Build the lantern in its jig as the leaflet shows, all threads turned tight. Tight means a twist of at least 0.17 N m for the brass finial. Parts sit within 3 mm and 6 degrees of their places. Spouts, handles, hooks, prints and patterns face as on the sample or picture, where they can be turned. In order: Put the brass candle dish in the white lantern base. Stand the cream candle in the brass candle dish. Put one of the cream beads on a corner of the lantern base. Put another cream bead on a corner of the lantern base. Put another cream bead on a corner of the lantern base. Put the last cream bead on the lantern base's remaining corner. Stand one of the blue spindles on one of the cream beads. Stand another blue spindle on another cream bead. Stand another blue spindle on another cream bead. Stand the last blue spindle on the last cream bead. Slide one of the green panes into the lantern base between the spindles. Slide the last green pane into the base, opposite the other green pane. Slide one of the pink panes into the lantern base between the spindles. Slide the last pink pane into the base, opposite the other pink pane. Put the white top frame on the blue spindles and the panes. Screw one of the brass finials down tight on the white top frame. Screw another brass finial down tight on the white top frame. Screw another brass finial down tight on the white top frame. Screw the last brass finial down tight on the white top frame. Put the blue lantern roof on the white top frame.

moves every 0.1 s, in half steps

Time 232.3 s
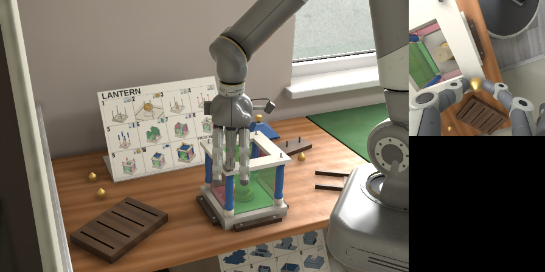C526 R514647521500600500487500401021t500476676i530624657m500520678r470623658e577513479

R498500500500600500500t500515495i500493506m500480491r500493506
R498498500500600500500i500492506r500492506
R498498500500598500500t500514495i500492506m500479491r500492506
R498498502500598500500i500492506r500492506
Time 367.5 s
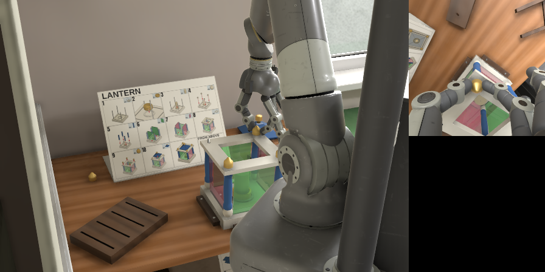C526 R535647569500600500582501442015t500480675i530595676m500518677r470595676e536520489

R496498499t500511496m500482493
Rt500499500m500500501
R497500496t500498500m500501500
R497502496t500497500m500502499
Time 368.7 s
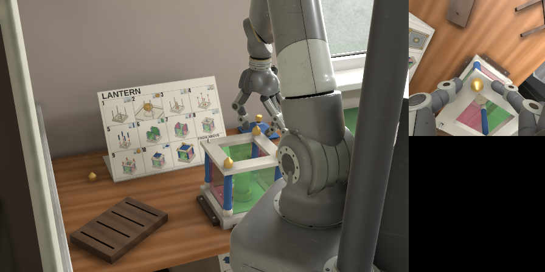C526 R535647569500600500581500442051t500462676i530620660m500536678r470622660e535520489

R500464500i500504497
R498442500r500502498
R490424500500494500500i500501499
R468416502500480500500
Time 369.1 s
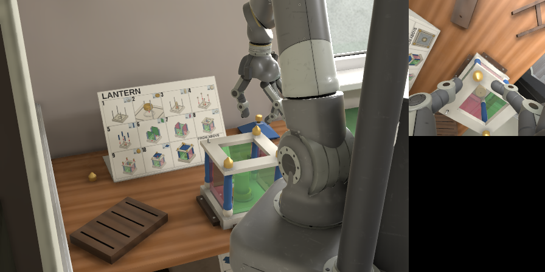C526 R534635569500600501582501443051t500462676i530624658m500536678r470624657e537517483

R442424505500464500500
R418452506498448498500
R404480509498438498500
R398496510500436500500
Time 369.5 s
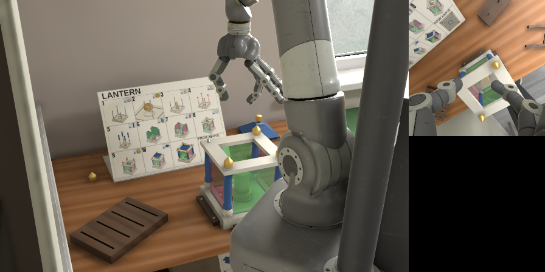C526 R518623570500600500597500476051t500462676i530624657m500536678r470625657e535516481

R398500508500436502500
R397500506500436502500
R400502507500436500500
R400500507500436500500e474520532
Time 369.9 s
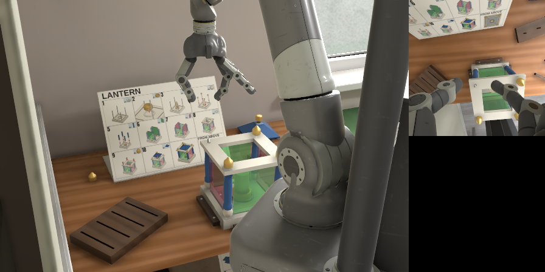C526 R498623572500600500598500519051t500462676i530624657m500536678r470625657e529520486

R400500507500436502500
R402500509500436502500
R400500507500436502500
R398500508500436502500
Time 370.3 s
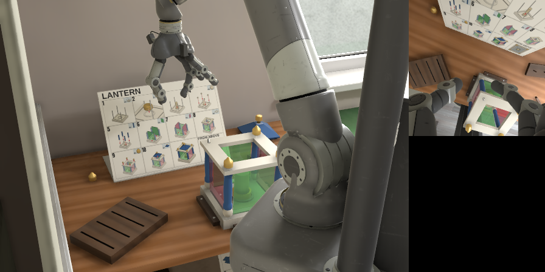C526 R473623574500600500573500569051t500462676i530624657m500536678r470625657e522525493

R400500507500436500500
R400500507500436500500
R400502507500438502500
R402500507500438502500
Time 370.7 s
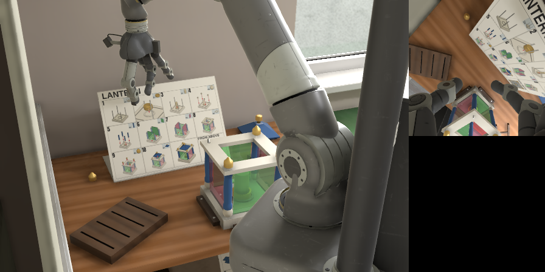C526 R451623575501600500532500595051t500462676i530624657m500536678r470625657e512534501

R400500507500436502500
R400500507500436502500
R406504508500440502500
R418506506500448502500
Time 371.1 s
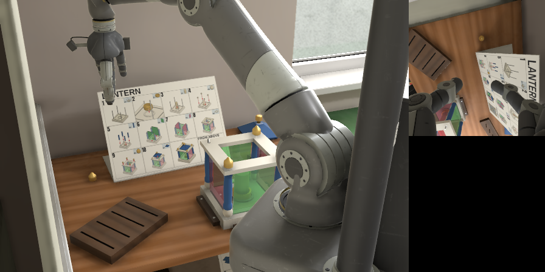C526 R429623577500600500484500599051t500462676i530624657m500536678r470625657e499549508

R426508506500454500500
R434520507502458500500
R440550506502462502500
R450572506500468502500
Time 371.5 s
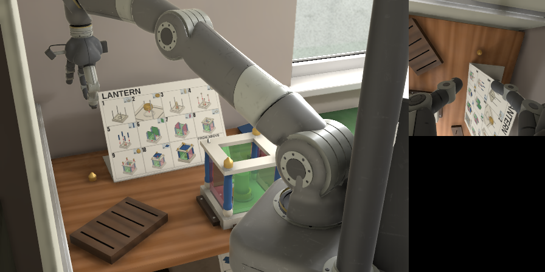C526 R416627578501600500456500590051t500462676i530624657m500536678r470625657e487568512

R470590504500482500500
R488602502500494500500
R498604500
R500606502
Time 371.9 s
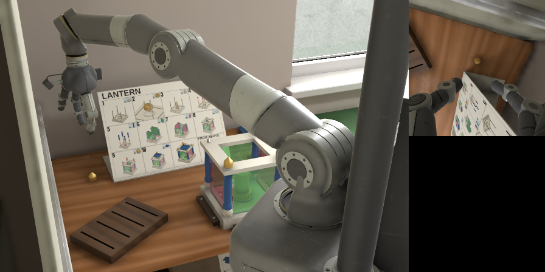C526 R411650578501600500445501584051t500462676i530624657m500536678r470625657e484578514

R500608502
R500606500
R500596500e503532514
R500584500
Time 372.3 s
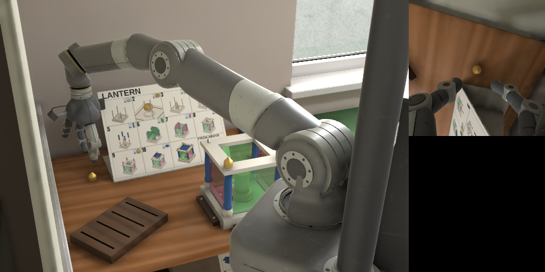C526 R410673578501600500445501584051t500462676i530624657m500536678r470625657e484585516

R500560502
R500536500
R500514500
hold
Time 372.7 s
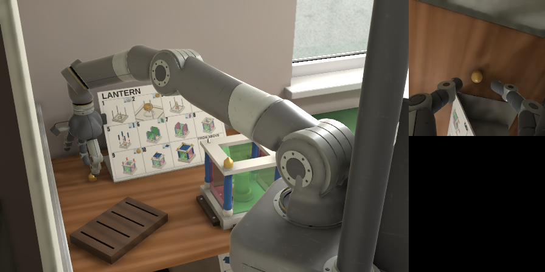C526 R410683578500600500446500584051t500462676i530624657m500536678r470625657e483589517

hold
hold
R500506500t500505500m500496500
R500516500t500512500m500489500
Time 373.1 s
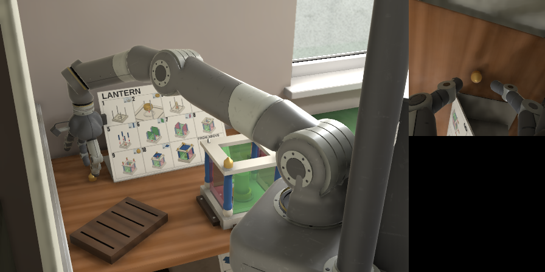C526 R410684579500600500446500584048t500463676i530624657m500534678r470625657e483589517

R500530500t500512500m500489500
R500538502t500512500m500489500
R500534502m500493500
R500522500t500503499i500499501m500496499r500498502
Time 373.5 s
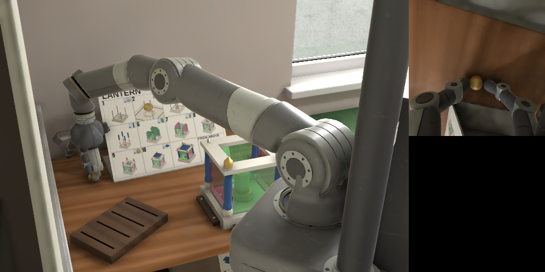C526 R410691579500600500446500584023t500476676i530624657m500522678r470625657e483594517

R500510500t500503500i500501500m500498500r500499500
R500502500500500502500t500504500
Rt500503499i500499501m500496499r500499500
Rt500506498i500495504m500490497r500496503
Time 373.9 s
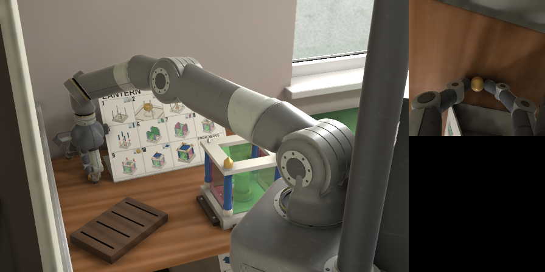C526 R410691579500600500446500584022t500477676i530624657m500522678r470623657e483594518

Rt500508497i500491507m500485495r500495504
Ri500490508r500493505
Rt500509497i500493505r500492506
Ri500497502r500492505
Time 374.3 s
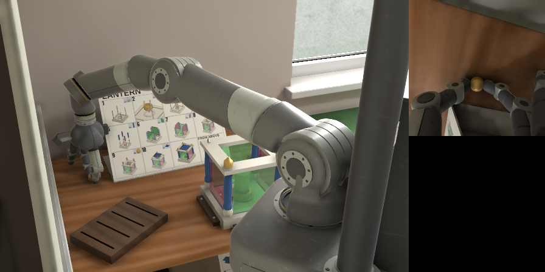C526 R410691579500600500446500584019t500478675i530609670m500520677r470615664e483594518

Ri500499501r500493505
Ri500501499r500494504
Rr500495504
Rr500494504
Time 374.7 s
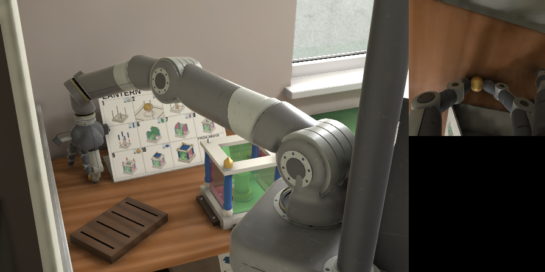C526 R410691579500600500446500584019t500478675i530608670m500520677r470608669e483594518

R500498500i500497502r500494504
R500488500i500495503r500493504
R502472498r500493504
R514448487500494500500i500498501r500493504
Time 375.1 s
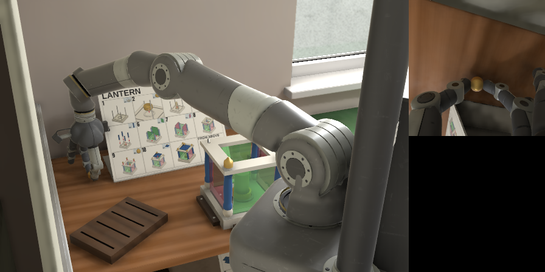C526 R411689579500600500446500584019t500478675i530604673m500520677r470601673e483592518

R528428474500488500500i500498501r500494503
R543420459500484500500
R553426449500482500500
R561432445500478498500i500498501r500498501e560388482
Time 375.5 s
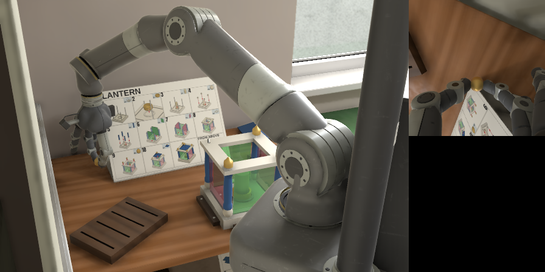C526 R421671569499600501435499576019t500478675i530602673m500520677r470596675e492566515

R566434442498476498500e563398478
R572436443498474498500e566404471
R575438447498474498500i500498501
R580440452498472498500
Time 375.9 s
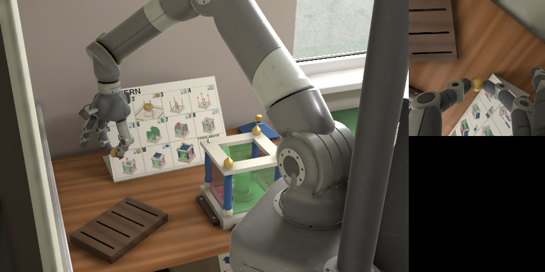C526 R436658557499600501421499562019t500478675i530600674m500520677r470594676e507544509

R583444457498472498500
R589446464497470496500
R592448472497470496500
R597452483498470498500
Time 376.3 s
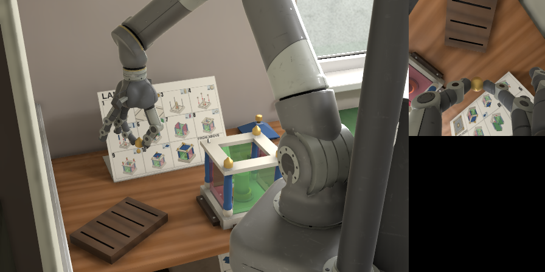C526 R456646549499600500409499542019t500478675i530600675m500520677r470594676e523528499

R600456493498470498500
R604464502498470498500
R604470510498468498500
R605478518497468496500
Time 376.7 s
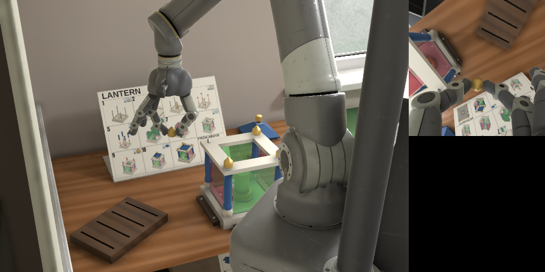C526 R479639550500600500402500519019t500478675i530600675m500520677r470594676e536520489

R607486524497470496500
R597502526498474498500
R586516524500476498500
R558524517500484498500
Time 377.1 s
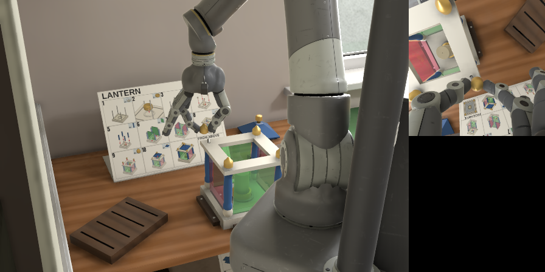C526 R499640555501600499400501500019t500478675i530600675m500520677r470594676e544517486

R529524511500492498500
R509516504
hold
hold
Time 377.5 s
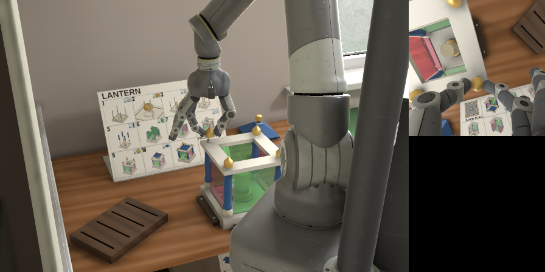C526 R501643556501600499400501498019t500478675i530600675m500520677r470594676e545518488

R498502498
R496504499
R496508499
R498508498
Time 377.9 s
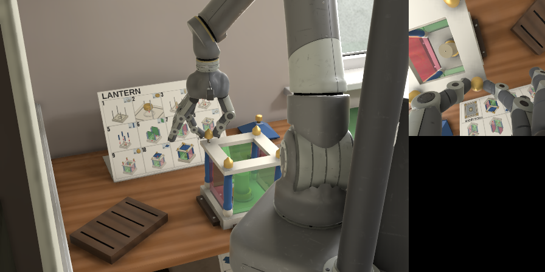C526 R501644556501600499400501498019t500478675i530600675m500520677r470594676e544518488

R500510498
R500510500
R500508500
R500506500e507502505
